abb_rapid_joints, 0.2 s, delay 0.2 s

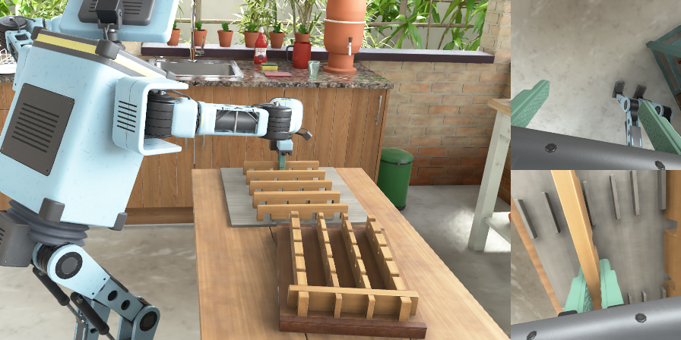R joints 108 29 -93 64 -93 80 78, 629 -236 26, 0 0 -100, -67 -74 0, 12. L joints 9 109 26 112 109 -90 29, 409 437 241, 0 0 -100, 0 -100 0, 110. Torso joints 404. Base. Camera -777 -1239 706, 73 58 -37, 64 -77 5
T_ROB_R: MoveAbsJ [108.3,29.1,-92.9,64.1,-93.5,80.3,77.6], vmax, fine, tool0;
T_ROB_R: g_MoveTo 11.6;
T_ROB_L: MoveAbsJ [8.7,108.8,26.2,112.2,109.1,-89.6,29.4], vmax, fine, tool0;
T_ROB_L: g_MoveTo 110.0;
Set_torso [403.8];
Set_base [0.0,0.0,0.0];

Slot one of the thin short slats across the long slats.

T_ROB_R: MoveAbsJ [113.8,31.7,-90.8,68.7,-91.3,86.7,79.2], vmax, fine, tool0;
T_ROB_R: g_MoveTo 0.0;
